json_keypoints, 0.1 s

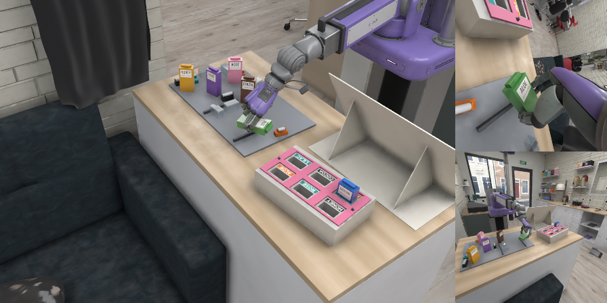R 696 33 961, 12 -41 -90, 90 42 -7, 45, tips 15 15 122, 24 75 123, 6 74 122, -8 28 64, -17 31 56. Base. Camera 1453 959 1869, -44 -61 -65, -82 58 1
{"arm": {"points": [681.7, 82.8, 1069.1, 666.6, 19.6, 963.1, 725.2, 47.0, 958.3], "thumb": [15.3, 14.9, 122.1], "index": [24.2, 74.9, 123.1], "middle": [6.5, 74.5, 122.4], "ring": [-7.6, 28.3, 64.2], "little": [-16.6, 31.3, 56.2]}, "base": [0.0, 0.0, 0.000]}

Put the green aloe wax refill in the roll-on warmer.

{"arm": {"points": [702.9, 66.4, 1077.0, 686.9, 25.2, 962.7, 732.7, 45.7, 959.9], "thumb": [17.2, 36.5, 117.0], "index": [22.0, 60.7, 120.9], "middle": [5.6, 65.9, 120.3], "ring": [-7.8, 28.3, 63.0], "little": [-15.9, 31.5, 56.7]}, "base": [0.2, -0.2, 0.000]}
